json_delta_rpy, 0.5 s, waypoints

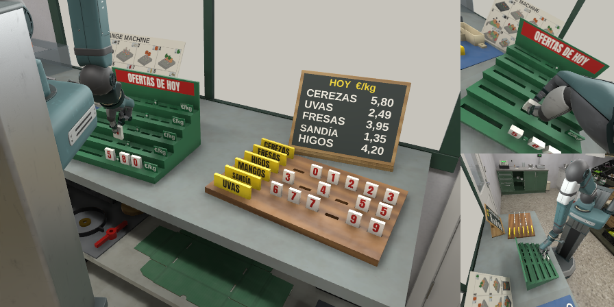R 502 -11 112, 15 26 -95, 90 -44 3, 0, tips 15 36 124, 16 56 126, 7 44 67. Base. Camera -441 -326 567, 87 -1 -49, 0 -100 2

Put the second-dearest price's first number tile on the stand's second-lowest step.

{"arm": {"position": {"x": 6.0, "y": -4.0, "z": -16.0}, "rotation": {"roll": 1.8, "pitch": -0.3, "yaw": -2.5}, "thumb": {"thumb_x": 0.3, "thumb_y": 5.5, "thumb_z": -1.6}, "index": {"index_x": 0.9, "index_y": -5.4, "index_z": -2.0}, "middle": {"middle_x": 0.0, "middle_y": 0.0, "middle_z": -0.2}}, "base": {"forward": -0.1, "left": 0.0, "turn_left": 0.0}}
